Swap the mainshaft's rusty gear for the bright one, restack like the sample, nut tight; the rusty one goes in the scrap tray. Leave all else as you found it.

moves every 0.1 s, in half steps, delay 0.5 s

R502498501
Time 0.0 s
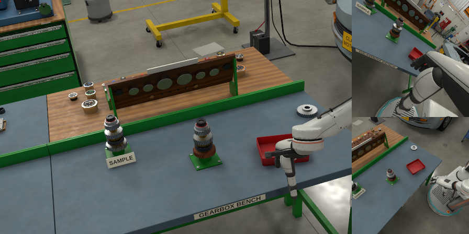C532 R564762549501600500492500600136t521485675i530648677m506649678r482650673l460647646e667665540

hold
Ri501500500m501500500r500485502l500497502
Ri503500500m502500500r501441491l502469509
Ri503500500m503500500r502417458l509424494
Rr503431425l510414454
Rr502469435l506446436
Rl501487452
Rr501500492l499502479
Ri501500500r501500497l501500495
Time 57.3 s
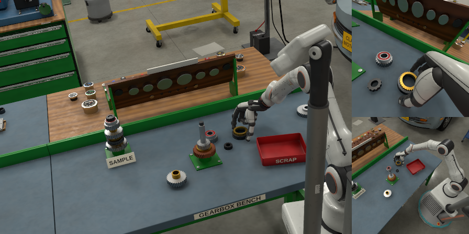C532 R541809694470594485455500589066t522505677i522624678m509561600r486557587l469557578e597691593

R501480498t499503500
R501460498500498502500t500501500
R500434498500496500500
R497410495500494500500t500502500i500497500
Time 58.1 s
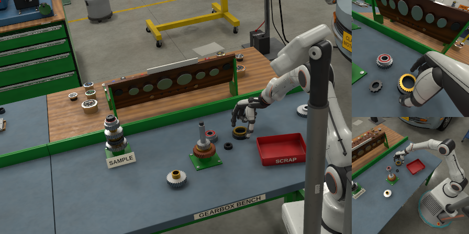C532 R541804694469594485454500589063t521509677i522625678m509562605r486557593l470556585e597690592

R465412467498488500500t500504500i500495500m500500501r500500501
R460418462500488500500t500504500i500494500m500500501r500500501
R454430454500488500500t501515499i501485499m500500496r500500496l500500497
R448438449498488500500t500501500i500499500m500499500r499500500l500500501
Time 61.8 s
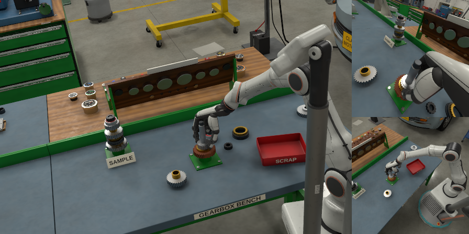C532 R496790654476594476429500571032t522529676i522601678m509562604r486557592l470556583e585679573

R502390500
R502388500i503471492m500500496r500501496l500501497
R501392498
R499402494m500501497r500502497l500501498
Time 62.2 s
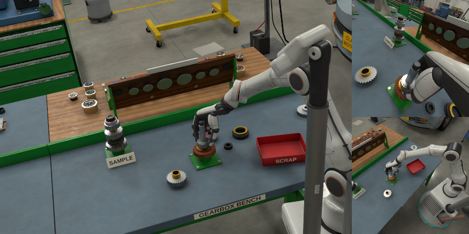C532 R496787654476594476429500571030t521531676i522601678m509562597r486557587l470557578e586678571

R483428481500496500500
R462452464498494500500
R441476444498492500500m500501499r499502499l500500499
R428490433500490500500
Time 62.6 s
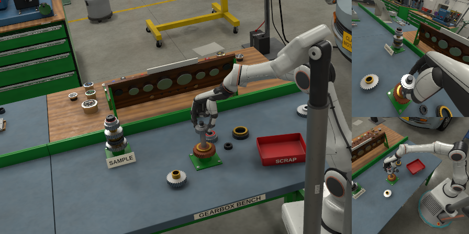C532 R496767654476594476429500571030t521531676i522602678m509562593r486558583l470558575e590674565

R423500428500488502500
R425506428500488502500
R427512429500488502500
R425518430500488502500
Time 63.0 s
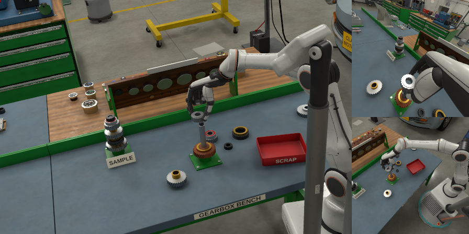C532 R492752650476594476428500569030t521531676i522602678m509563590r486559580l469559573e590672561

R428524433499488502500
R433530436499488502500
R439536443500488502500
R444544448500490502500
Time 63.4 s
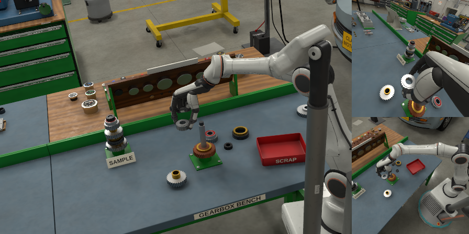C532 R476752636479594474423500563031t521531676i522602678m509564589r485561579l468559572e586673559

R449552453499490502500
R455556458499490502500
R459566460500490502500
R463578466500490502500
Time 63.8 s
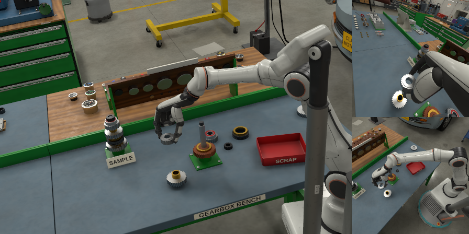C532 R460758621481594472417500556031t521531676i522602678m509564589r485561579l468559572e578675559

R468588471500490502500
R476592479500490502500
R484596483500490502500
R492592492499492502500
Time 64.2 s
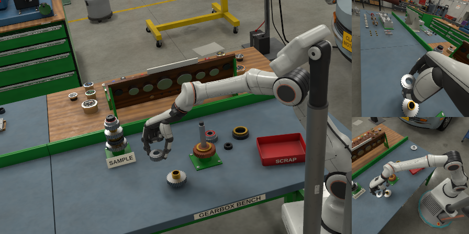C532 R448769610484594470413501548031t521531676i522602678m509564589r485561579l468559572e570680560

R497578497499496502500
R500560502500498502500
R502536501
R504524501t503524495i503478495
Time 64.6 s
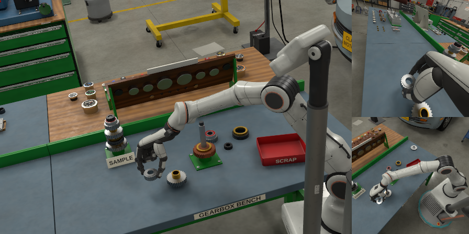C532 R440788604487594469409501541031t521531676i522602678m509564589r485561579l468559572e561687563

R504510499t501508499i501492499
Rt500499500i500501500
Ri500501500
Rt500499500i500502500
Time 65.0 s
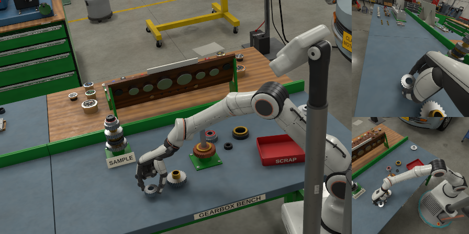C532 R439806602488594468407501536031t521531676i522602678m509564589r485561579l468559572e554694567

Rt500498500i500502500
Rt500494500i500505500m500499503r500499502l500499502
R502498500t500489500i500510500m500499508
Rt500491500i500507500m500497510r500497508l501497507
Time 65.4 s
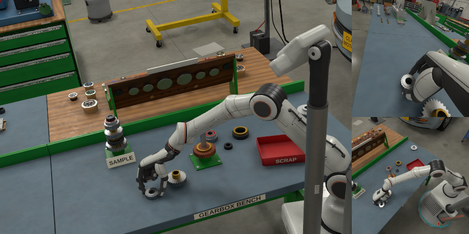C532 R439809602488594468407500537032t522530677i522602678m509564589r485561579l468559572e554695568

Rt500495500m500499510r500498506l501499505
Rt500499500m500500508r501496506l502497505
Rt500501500r501498505l501499506
Rm500500503
Rr500500503
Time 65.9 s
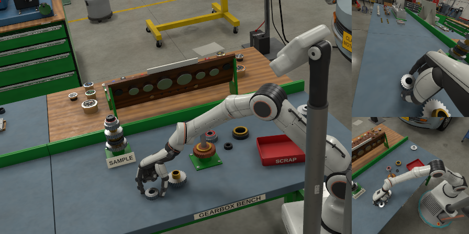C532 R439809602488594468407500537045t521521677i522612678m509563595r486560581l468558574e553695568

Rr499501502
Rr499501502l501500501
hold
R502496500r500501501
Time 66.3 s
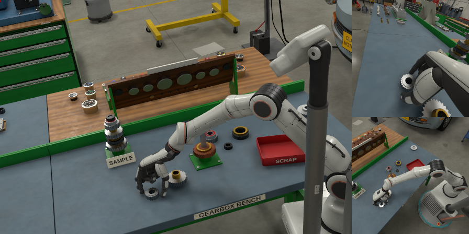C532 R439809603488594468407500537048t522519677i522613678m509562604r487556590l470555582e553695568

R502482500
R504460499
R506432501500504502500
R509410504499508502500t500503500i500497500
R515400509498508500500t500509500i500492500
R522400515498508500500t500503500i500497500
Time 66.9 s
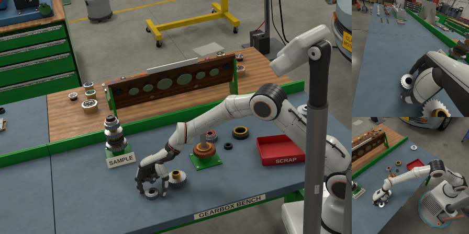C532 R439809603488594468407500537047t522519677i522613678m509562605r486557593l470555585e554695568

R530404522498510500500t500513499i501488499m500500497r500500498l500501497
R538406528498510500500t500503500i500497500m500500501r500500501l500500499
R543416535498510500500t500504500i500497500m500500501r500500501l500500501
R547426540498510500500t500508499i500492499m500501500r500500499l501500500
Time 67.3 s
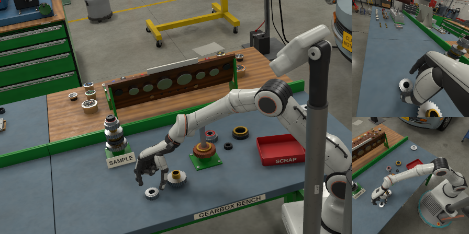C532 R439796603485594468408499540046t522520677i522613678m509562605r486557593l470555585e558690565

R555436546498510499500t499500500i500499500m500501500r499500500l500500501
R562440553498512499500t500498500r500500501
R570448559496512501500m500500501r500500501
R575456562496512501500i499502500
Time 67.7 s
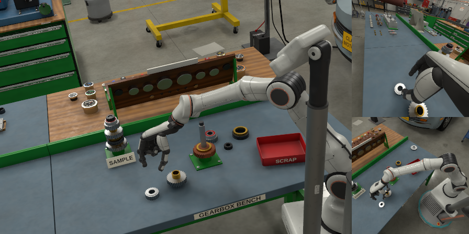C532 R445776608482593469411499546030t522531676i522602678m509561604r486557593l470556583e568681561

R578468565498512500500
R581472569498512500500
R583480570498512500500
R584486572498512500500
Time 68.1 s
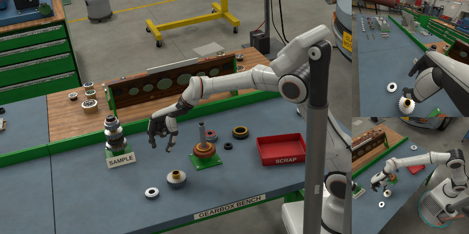C532 R456762618479593469416499554029t521532676i522601678m509562605r486557594l469556584e577676560

R583492570498510499500
R583498570498510499500
R572512559498508500500
R552530543500506500500
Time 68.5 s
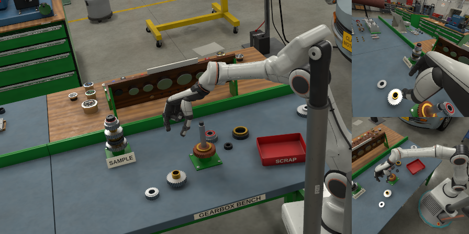C532 R472754632474592469421499562032t521530676i521603678m509562605r486557594l469555585e585673560

R528558524
R512584507
R504600499
R501604498500502500500
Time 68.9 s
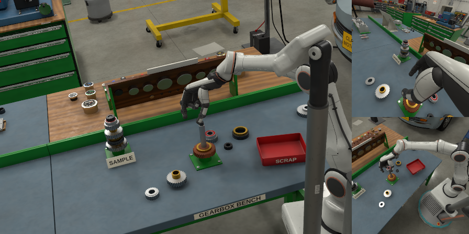C532 R489752648471591470427499568032t521530676i521603678m509562605r486557594l469555585e590673563

R501596498
R503586497
R503560497
R501536498
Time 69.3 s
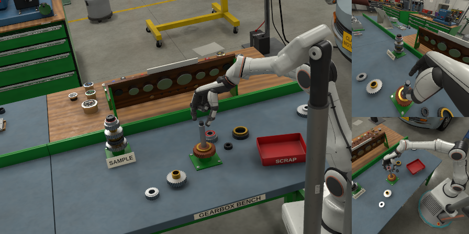C532 R496764654470591470429500570032t521530676i521603678m509562605r486557594l469555585e590675567

R501516498
hold
hold
hold
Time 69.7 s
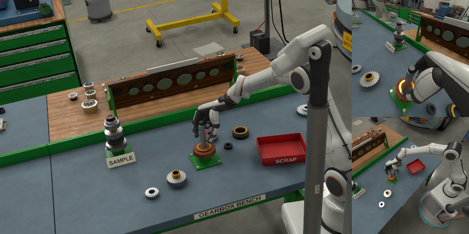C532 R496785654470590470429500571032t521530676i521603678m509562605r486557594l469555585e587679574

R501498498
R499502496
R499504496
R499504496
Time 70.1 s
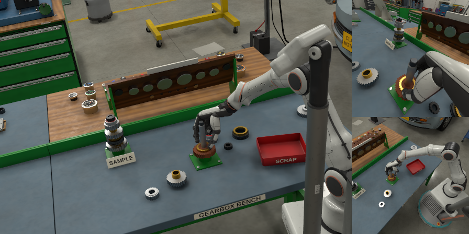C532 R496790654470591470429500571032t521530676i521603678m509562605r486557594l469555585e586681576

R501504498
R501504498
R502504500
R501498498
hold
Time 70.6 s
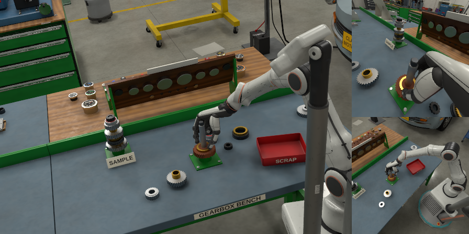C532 R496791654470591470429500571032t521530676i521603678m509562605r486557594l469555585e585681576

R501498498
Rt499500500
hold
hold
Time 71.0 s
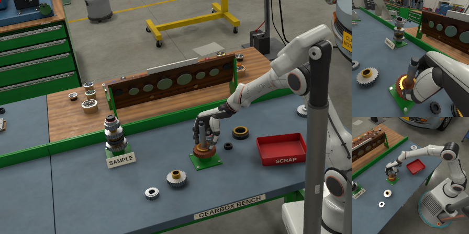C532 R496792654470591470429500571032t522530676i521603678m509562605r486557594l469555585e585681576

hold
Rt499506500i500495500
R501500498t500511500i500489500
Rt500511500i500489500
Rt499511500i500488500
Rt499502499i500496499
R503504497t500509497i502490497m500500497r500500497l501500497
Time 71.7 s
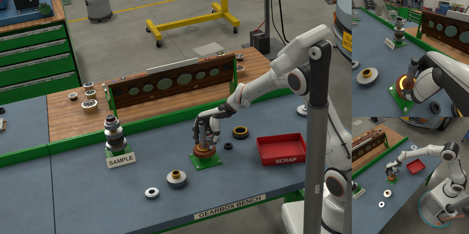C532 R496792654470591470429500571032t522530676i521603678m509562605r486557594l469555585e585681576

Rt501518495i503482494m500499495r500500496l501501496
Rt501523494i503478493m500500495r500500496
Rm500500495r500500496l501501496
Rm500500496r500500496
Rm500500496r500501496l501501497
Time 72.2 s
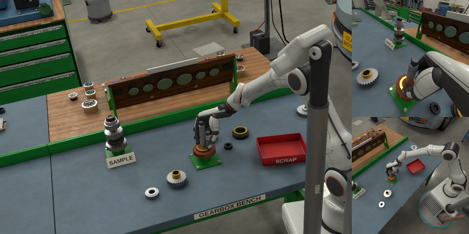C532 R496791654470591470429500571023t522535678i521597679m509562605r486557594l469555585e585681576

Rm500500496r500501496l500501497
R503494497m500500496r500501496l500501497
R503482497m500500496r500501496l500501497
R501460498m500501496r499501496l500501497
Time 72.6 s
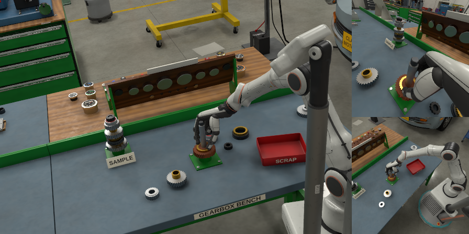C532 R496792654470591470430500571024t523534677i522597678m509562599r486557589l470557580e585681576

R502440500
R502416500m500502498r499502498l500501498
R502394500t501521495i503480495
R503386497t501523494i503478494m500501499r500502499
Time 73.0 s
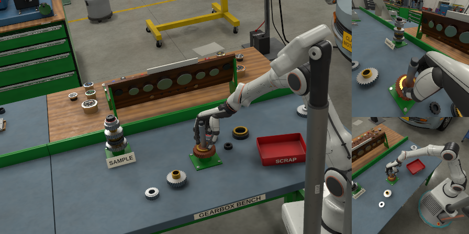C532 R496792654470591470429500571024t522534677i522597678m509562594r486558584l470558576e585681576

R503388497r500502499
R508406500
R516430506
R545452522500502500500
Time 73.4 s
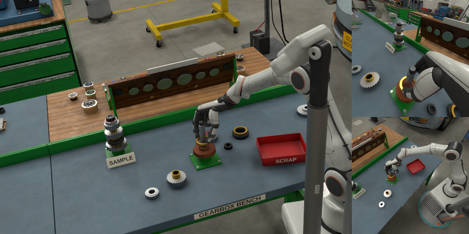C532 R496780654470591470430499571025t522534677i521597678m509563590r486559580l469559573e588678571

R573468538500504500500
R594480549498506500500
R597490552498506500500
R599498552500508500500
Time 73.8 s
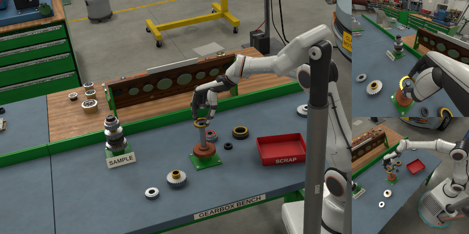C532 R496757654470591471430499571025t522534677i522597678m509564589r486561579l469560572e591674565

R602500553500508500500
R602500553500508500500
R602502553500508498500
R601502551500510498500
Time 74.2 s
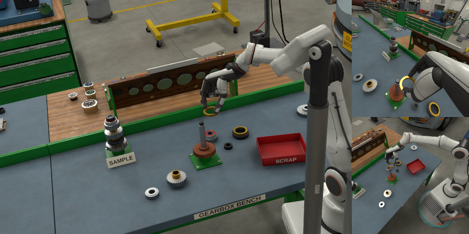C532 R510750661469591472432500573025t521534677i522597678m509564589r486561579l469560572e596673565

R601504551500510500500
R600504554500510500500
R597506552500510498500
R599508552500510498500
